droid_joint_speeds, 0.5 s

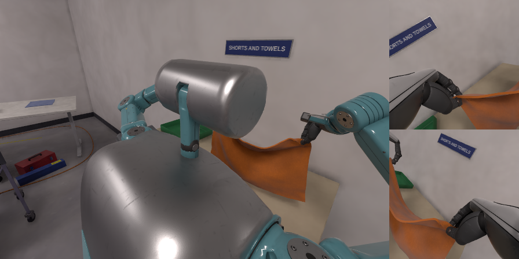R joints 90 36 -41 118 69 -90 49, 500 -96 1164, 14 29 -95, 89 37 25, 0, tips 18 43 122, 19 59 125, 3 56 124. L joints 108 76 -62 125 80 -76 54, 483 286 1163, 24 -21 -95, -97 0 -25, 0, tips 16 -42 123, 25 -54 125, 5 -51 124. Torso joints 255. Base. Camera -110 -242 1438, 60 68 -42, 76 -65 2

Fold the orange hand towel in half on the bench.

[0.00, 0.00, 0.00, 0.00, 0.00, 0.00, 0.00, 1.00, 0.000, 0.000, 0.000, 0.000, 0.000, 0.000, 0.000, 0.000, 0.000, 0.00, 0.00, 0.00, 0.00, 0.00, 0.00, 0.00, 1.00, 0.000, 0.000, 0.000, 0.000, 0.000, 0.000, 0.000, 0.000, 0.000, 0.000, 0.000, 0.000, 0.000]
